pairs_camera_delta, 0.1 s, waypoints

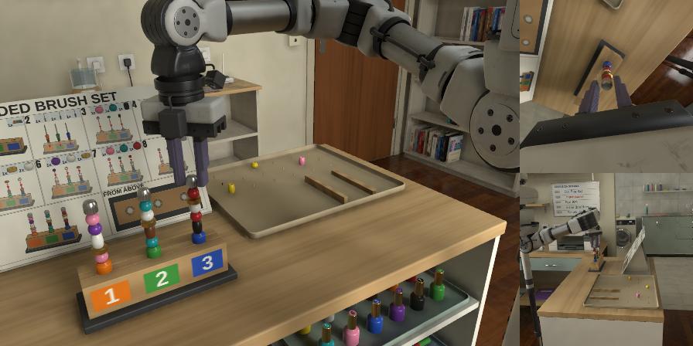R -105 6 623, 4 92 40, 96 8 -27, 27. Base. Camera 426, -3 -92 -39

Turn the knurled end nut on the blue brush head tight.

position x=+0 y=+0 z=+0 rotation rx=-1.7 ry=-47.8 rz=-21.3 | base forward=+0 left=+0 turn_left=+0.0
